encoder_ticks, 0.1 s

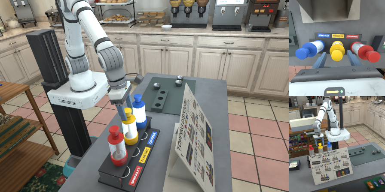R joints 36 25 99 8 51 -47, 519 -308 251, 14 3 -99, 11 -99 -1, 69. Torso joints 546. Base. Camera 799 -819 690, -31 78 -54, 94 33 -6
2460,2327,3172,2134,2633,1515,69,546,0,0,2048

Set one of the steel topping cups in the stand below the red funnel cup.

2460,2324,3169,2133,2638,1516,69,546,0,0,2048
